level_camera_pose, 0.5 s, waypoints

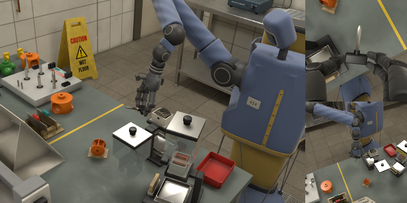R 28 854 1304, -22 97 -12, -29 5 95, 54, tips 0 -39 176, 15 38 178, -15 37 178. Base. Camera 975, 4 53 85, 100 -8 0
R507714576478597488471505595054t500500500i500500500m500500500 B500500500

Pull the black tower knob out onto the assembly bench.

R505733575498600502489498599039t500525493i500479495m500479495
